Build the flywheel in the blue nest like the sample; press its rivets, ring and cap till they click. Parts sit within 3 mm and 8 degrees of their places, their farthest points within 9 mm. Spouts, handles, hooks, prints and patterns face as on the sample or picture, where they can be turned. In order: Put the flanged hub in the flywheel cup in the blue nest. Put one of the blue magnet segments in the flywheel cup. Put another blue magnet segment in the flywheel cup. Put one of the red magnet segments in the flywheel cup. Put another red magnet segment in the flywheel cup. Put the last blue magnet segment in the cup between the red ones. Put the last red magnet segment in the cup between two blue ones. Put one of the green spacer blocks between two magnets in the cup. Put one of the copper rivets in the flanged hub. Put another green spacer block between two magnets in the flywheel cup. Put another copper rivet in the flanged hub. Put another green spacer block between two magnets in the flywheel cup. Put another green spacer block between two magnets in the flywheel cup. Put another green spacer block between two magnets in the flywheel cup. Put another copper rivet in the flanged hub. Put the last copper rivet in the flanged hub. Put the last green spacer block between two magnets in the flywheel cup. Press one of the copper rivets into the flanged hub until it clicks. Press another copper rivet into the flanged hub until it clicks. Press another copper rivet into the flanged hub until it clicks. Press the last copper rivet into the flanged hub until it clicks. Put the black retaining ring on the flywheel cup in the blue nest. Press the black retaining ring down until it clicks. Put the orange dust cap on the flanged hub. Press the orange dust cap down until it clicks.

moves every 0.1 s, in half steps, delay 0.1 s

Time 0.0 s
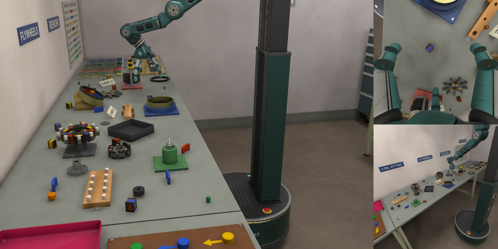C520 R442601713500600500400500492148t500416653i573542653m427542653e486519704

hold
R497498497499496503500t500506500i495497500m505497500
R491498493497488503500t500512500i490494500m510494500
R483496485496480506500t500511500i490494500m510494500
R474492480495470509500t500509500i491495500m509495500
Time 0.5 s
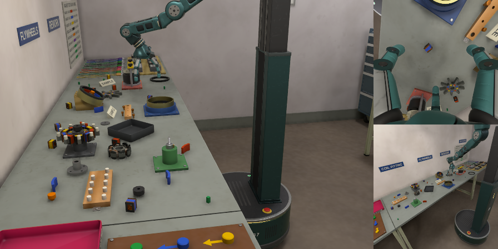C520 R441601712498600499401498486133t500425653i565538653m435538653e486520704

R473492477494466511500t500506500i491495500m509495500
R474490474494464511500t500505500i491495500m509495500
R476490473496464510500t500505500i491495500m509495500
R477488475495462509500t500507500i491495500m509495500
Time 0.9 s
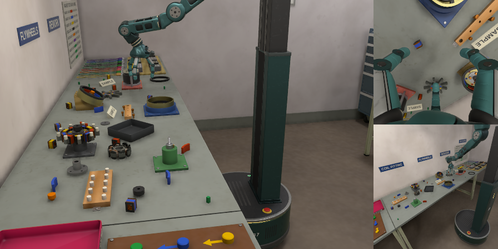C520 R435599707492599493408490463111t500433653i554531653m446531653e487521701

R481488475497462508500t500508500i490494500m510494500
R481488475497462508500t500508500i490494500m510494500
R483488475499464507500t500508500i490494500m510494500
R484484477498464505500t500508500i490494500m510494500
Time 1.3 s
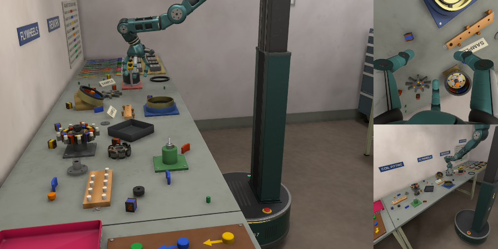C520 R431596702489599488422484440087t500443653i543525653m457525653e488523697

R488484477500462504500t500508500i489494500m511494500
R491484478502462504500t500509500i489494500m511494500
R493484477502462504500t500512500i489494500m511494500
R493482477502462504500t500512500i495497500m505497500
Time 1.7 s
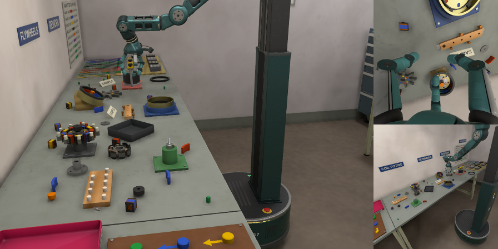C520 R429593697490598485441482421061t500454653i530517653m470517653e489525694

R494482481503464503500t500513499i496497499m504497499
R495482483505464502500t500506499
R497482482505462502500t500511496i483490493m517490493
R497482484505462502500t500502500i499499500m501499500
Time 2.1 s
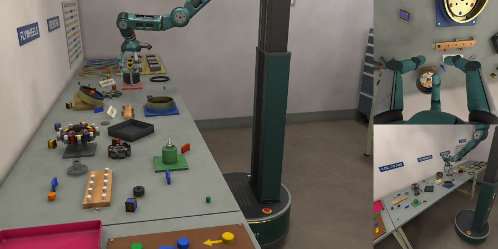C520 R427589693492599485465484408043t500467652i524514652m476514652e491527691

R500480485506462500500t500502501
R501478487508464499500t500501502
R502478488510464498500t500512496i486492493m514492493
R502478488511464500500t500501500i502501500m498501500
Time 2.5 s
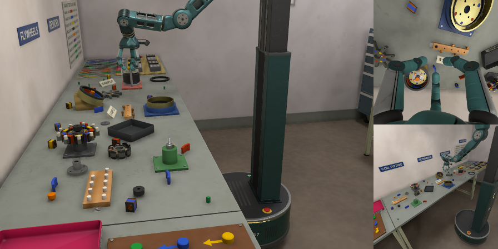C520 R427585690496599489491488401037t500472652i523513652m477513652e493529688

R504476490513464499500t500498501
R505476491512464497500i509505504m491505504
R505478496512470497500
R503484497508478499500
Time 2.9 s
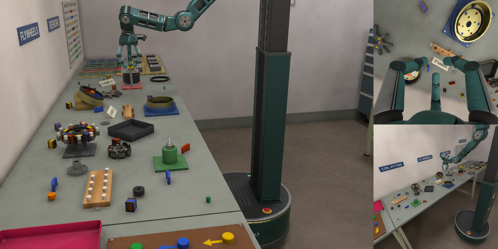C520 R428580689499600496517497401038t500472652i524514652m476514652e496531685

R503490497506488500500
hold
R500500500500498500500
hold
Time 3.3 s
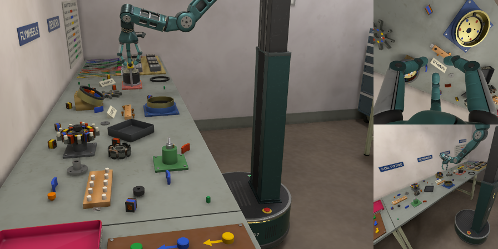C520 R429578688500600501524501403039t500472652i524514653m476514653e497532684

hold
B500500502
B499500507
B499500516
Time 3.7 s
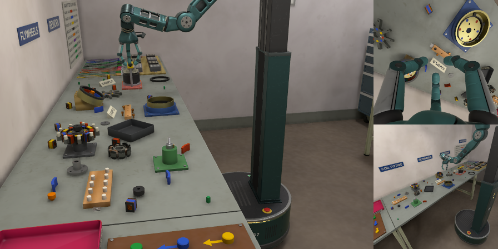C520 R429578688500600500525500403039t500472652i524514653m476514653e497532684

B498500525
B498500533
R501498497 B497500539
B497500546
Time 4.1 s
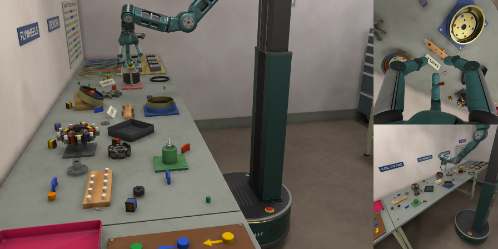C520 R431578677500600500532500405039t500472652i524514653m476514653e499532679

B496500553
B496500560
B495500565
R501500497 B495500570
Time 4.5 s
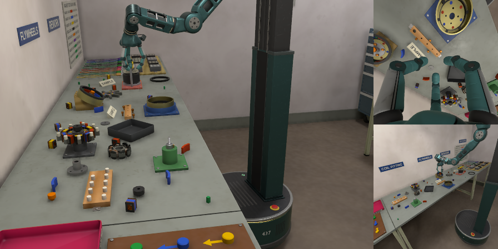C520 R437578655500600500547500412039t500472652i524514653m476514653e504532668

B494500575
B494500579
B494500582
B494500584
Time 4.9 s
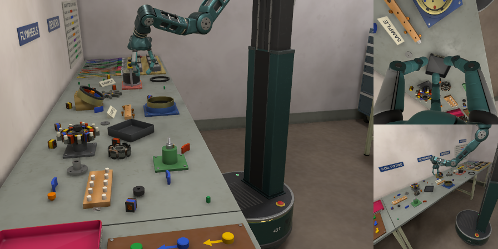C520 R452578626500600500565500424039t500472652i524514653m476514653e514532654

B493499587
B493499588
B494499589
B494499588
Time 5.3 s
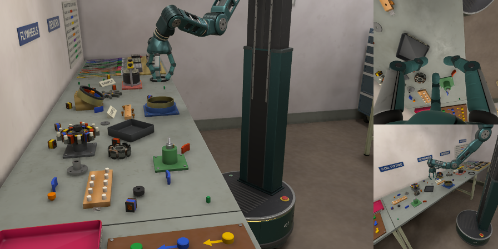C520 R476578598500600500582500442039t500472652i524514653m476514653e529532641

B493499587
R500500500 B493499585
B494499582
B495499578
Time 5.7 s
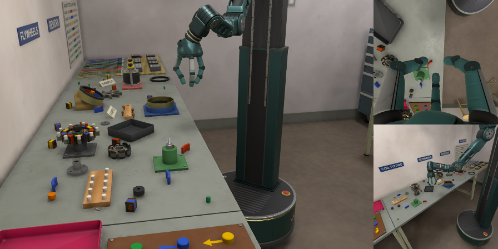C520 R506578577500600500593500464039t500472652i524514653m476514653e547532631

B495499574
B495500569
B495500564
R498500501 B496500558
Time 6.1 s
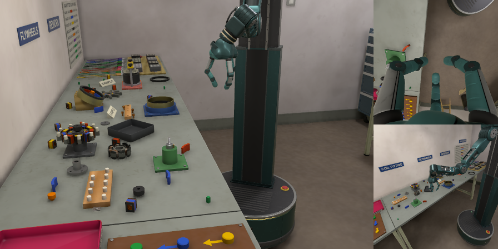C520 R535578566500600500599500484039t500472652i524514653m476514653e564532627

B496500553
R498500501 B497500546
B497500538
B498500530
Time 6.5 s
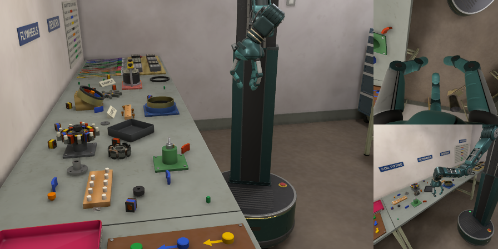C520 R556578562500600500600500499039t500472652i524514653m476514653e577532627

R498500501 B498500523
B499500515
R496500500 B499500507
B503500498
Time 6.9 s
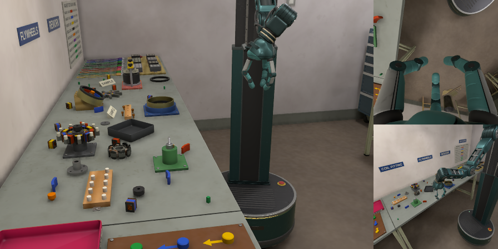C520 R565578561500600500600500505039t500472652i524514653m476514653e582532627

B510500490
B520500481
B529499473
B538499465
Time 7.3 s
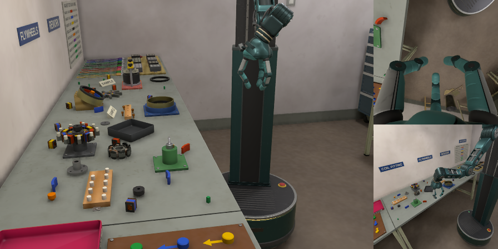C520 R559578557500600499600500502039t500472652i524514653m476514653e580532623

R496504495 B545498459
B552498453
R496502500500502500500 B558497447
B564497443
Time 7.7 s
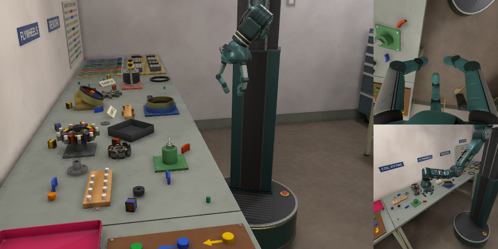C520 R537578542500600500599500489039t500472652i524514653m476514653e567532607

B568496438
B571496435
B573495433
B574495433
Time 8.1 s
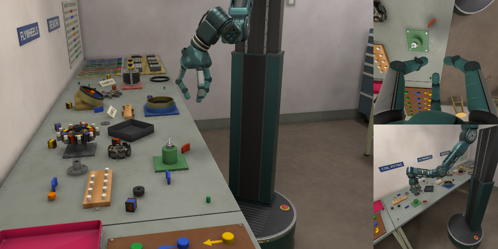C520 R502578526500600500596500471039t500472652i524514653m476514653e544532585

B573495434
B571495436
B569495437
B566496441
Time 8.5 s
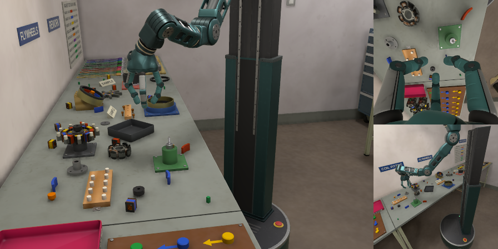C520 R462579516500600500588500452039t500472652i524514653m476514653e515532565

B561496447
B555497451
B548497457
R503496503 B541498464
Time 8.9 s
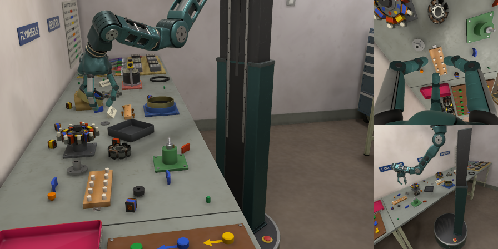C520 R428579513500600500579500439039t500472652i524514653m476514653e488532553

B533498471
B524499480
R505498502 B515499488
R506498500
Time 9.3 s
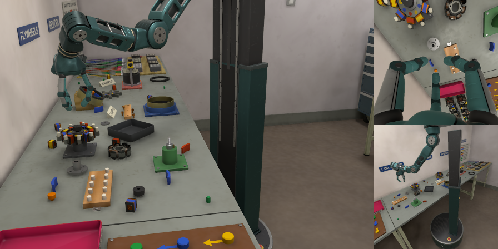C520 R411579513500600500574500433039t500472652i524514653m476514653e471532548

hold
R505496502
hold
hold
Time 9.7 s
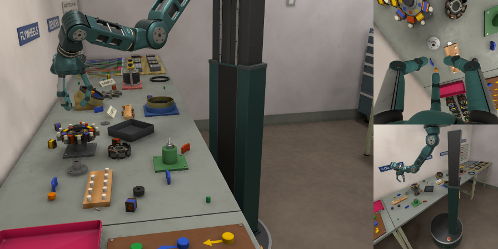C520 R412578513500600500574500433039t500472652i524514653m476514653e470532548

hold
hold
hold
hold
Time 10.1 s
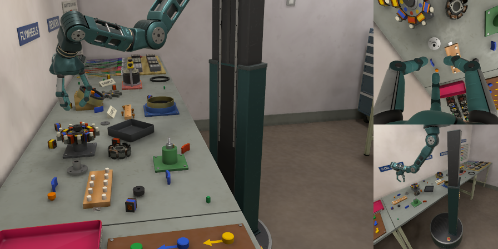C520 R411579514500600500574500433039t500472652i524514653m476514653e470532548

hold
R500508500e500510500
R498526501e500524500
R500542500e500538500
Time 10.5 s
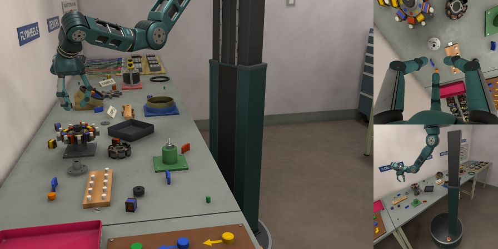C520 R411580514500600500574500433039t500472652i524514653m476514653e470532548

R500552500e501544502
R500550500e500544500
R500546500e500544500
R500542500e500544500
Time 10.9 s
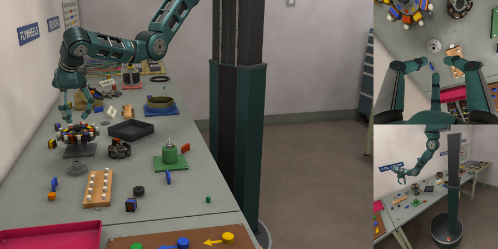C520 R411590514500600500574500433039t500472652i524514653m476514653e470541548

R500544500e500544500
R500540500e500542500
R500532500e499540498
R500516500e499528498
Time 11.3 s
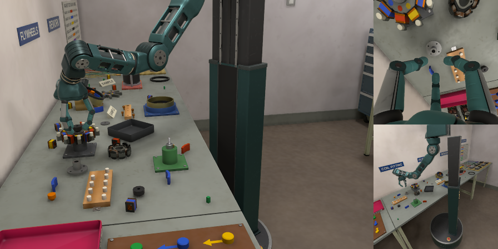C520 R411599514500600500574500433039t500472652i524514653m476514653e470550548

hold
hold
hold
hold
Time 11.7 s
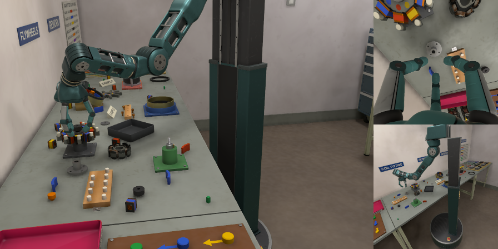C520 R411600514500600500574500433039t500472652i524514653m476514653e470553548

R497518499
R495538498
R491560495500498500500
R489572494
